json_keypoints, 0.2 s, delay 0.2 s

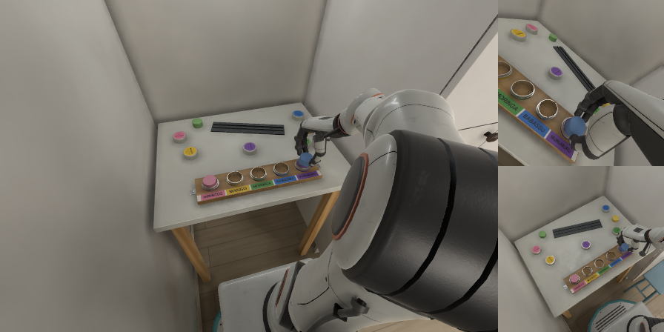R 473 -198 89, -1 0 -100, 99 10 -1, 39, tips 21 36 177, 34 97 178, 9 96 178, -14 58 82, -30 59 74. Camera 17 136 622, 65 -17 -74, -25 -97 0
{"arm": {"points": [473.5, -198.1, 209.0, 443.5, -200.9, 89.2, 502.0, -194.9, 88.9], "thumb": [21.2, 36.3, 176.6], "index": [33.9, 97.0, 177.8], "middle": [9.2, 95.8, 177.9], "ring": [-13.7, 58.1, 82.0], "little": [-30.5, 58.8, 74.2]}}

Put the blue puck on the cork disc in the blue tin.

{"arm": {"points": [484.9, -122.7, 203.4, 462.5, -125.4, 83.6, 505.8, -118.3, 83.3], "thumb": [22.3, 43.2, 174.9], "index": [33.4, 93.0, 177.1], "middle": [9.1, 92.1, 177.0], "ring": [-14.9, 60.2, 79.7], "little": [-30.2, 59.1, 73.3]}}
